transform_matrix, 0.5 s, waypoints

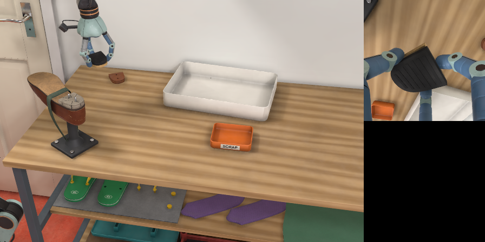R 490 248 210, 2 1 -100, 24 97 1, 49, tips 0 -38 147, 20 14 144, -30 20 146. Base. Camera 1062 -1093 912, -17 81 -56, 98 20 -1
matrix: -0.969 0.245 0.018 0.490 0.245 0.970 0.010 0.248 -0.015 0.014 -1.000 0.210; gripper: 0.049; thumb: 0.000 -0.038 0.147; index: 0.020 0.014 0.144; middle: -0.030 0.020 0.146
base: 0.000 0.000 0.000

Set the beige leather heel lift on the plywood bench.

matrix: -0.899 0.436 0.035 0.488 0.437 0.899 0.030 0.382 -0.018 0.042 -0.999 0.143; gripper: 0.035; thumb: -0.001 -0.019 0.141; index: 0.016 0.011 0.143; middle: -0.012 -0.003 0.136
